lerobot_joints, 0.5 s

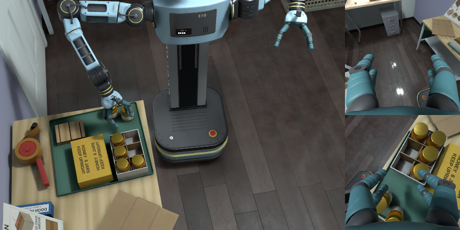R joints 43 104 -62 127 -83 38 -107, 413 -341 916, 43 31 -85, 60 -80 1, 63, tips 19 -40 131, 19 39 131, -19 40 131, -19 -40 131. L joints 103 134 -59 144 -63 65 -91, 329 367 1185, 80 -18 -57, -25 -97 -4, 112, tips 19 66 131, 19 -66 131, -19 -66 131, -19 66 131. Torso joints 682. Base. Camera 1488 -185 2547, -55 3 -84, 10 99 -3
{"right_j1.pos": 43.2, "right_j2.pos": 104.2, "right_j3.pos": -62.2, "right_j4.pos": 126.8, "right_j5.pos": -83.4, "right_j6.pos": 38.1, "right_j7.pos": -106.9, "right_grip.pos": 56, "right_thumb_x.pos": 18.9, "right_thumb_y.pos": -39.9, "right_thumb_z.pos": 131.4, "right_index_x.pos": 18.6, "right_index_y.pos": 39.4, "right_index_z.pos": 130.9, "right_middle_x.pos": -18.6, "right_middle_y.pos": 39.8, "right_middle_z.pos": 131.1, "right_ring_x.pos": -18.6, "right_ring_y.pos": -40.2, "right_ring_z.pos": 130.9, "left_j1.pos": 102.8, "left_j2.pos": 134.0, "left_j3.pos": -59.3, "left_j4.pos": 143.5, "left_j5.pos": -62.8, "left_j6.pos": 64.9, "left_j7.pos": -91.1, "left_grip.pos": 100, "left_thumb_x.pos": 18.6, "left_thumb_y.pos": 66.1, "left_thumb_z.pos": 131.0, "left_index_x.pos": 18.6, "left_index_y.pos": -66.2, "left_index_z.pos": 131.0, "left_middle_x.pos": -18.6, "left_middle_y.pos": -66.2, "left_middle_z.pos": 131.0, "left_ring_x.pos": -18.6, "left_ring_y.pos": 66.2, "left_ring_z.pos": 131.0, "t1.pos": 682.2, "forward.pos": 0.0, "left.pos": 0.0, "turn_left.pos": 0.0}

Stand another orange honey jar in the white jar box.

{"right_j1.pos": 45.6, "right_j2.pos": 115.8, "right_j3.pos": -71.7, "right_j4.pos": 136.7, "right_j5.pos": -67.7, "right_j6.pos": 35.6, "right_j7.pos": -136.5, "right_grip.pos": 57, "right_thumb_x.pos": 18.9, "right_thumb_y.pos": -40.0, "right_thumb_z.pos": 131.4, "right_index_x.pos": 18.6, "right_index_y.pos": 39.6, "right_index_z.pos": 131.1, "right_middle_x.pos": -18.6, "right_middle_y.pos": 40.8, "right_middle_z.pos": 131.1, "right_ring_x.pos": -18.6, "right_ring_y.pos": -40.5, "right_ring_z.pos": 130.9, "left_j1.pos": 102.7, "left_j2.pos": 133.9, "left_j3.pos": -59.2, "left_j4.pos": 143.5, "left_j5.pos": -62.9, "left_j6.pos": 64.9, "left_j7.pos": -91.0, "left_grip.pos": 100, "left_thumb_x.pos": 18.6, "left_thumb_y.pos": 66.1, "left_thumb_z.pos": 131.0, "left_index_x.pos": 18.6, "left_index_y.pos": -66.2, "left_index_z.pos": 131.0, "left_middle_x.pos": -18.6, "left_middle_y.pos": -66.2, "left_middle_z.pos": 131.0, "left_ring_x.pos": -18.6, "left_ring_y.pos": 66.2, "left_ring_z.pos": 131.0, "t1.pos": 682.2, "forward.pos": 0.0, "left.pos": 0.0, "turn_left.pos": 0.0}
